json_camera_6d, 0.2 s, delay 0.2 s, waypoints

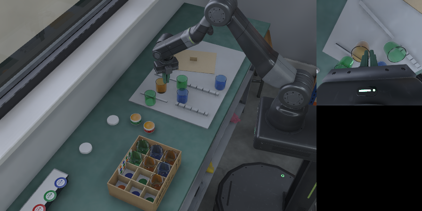R 39 -125 1741, 1 69 72, 94 -25 22, 5. Base. Camera 2066, -1 -69 -72
{"arm": {"position": [0.039, -0.125, 1.741], "rotation": [-0.331, -0.677, 0.657, 0.944, -0.246, 0.222], "gripper": 0.005}, "base": [0.000, 0.000, 0.000]}

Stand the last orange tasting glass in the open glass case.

{"arm": {"position": [0.038, -0.159, 1.691], "rotation": [-0.336, -0.676, 0.656, 0.942, -0.254, 0.221], "gripper": 0.000}, "base": [0.000, 0.000, 0.000]}
